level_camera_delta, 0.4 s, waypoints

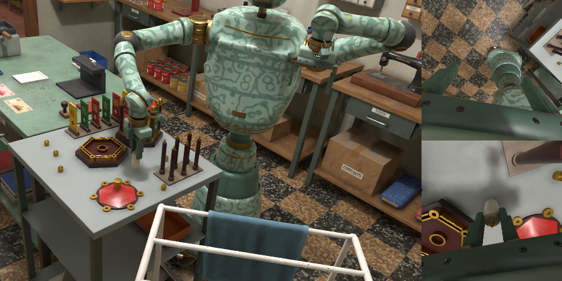R -162 777 1205, 0 100 0, 64 0 -76, 26. L 378 444 1201, 0 100 -1, -95 0 30, 110. Base. Camera 852, 7 50 87, 99 -13 0

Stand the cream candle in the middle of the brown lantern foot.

R398448558500553500490 L500500500 B500500500
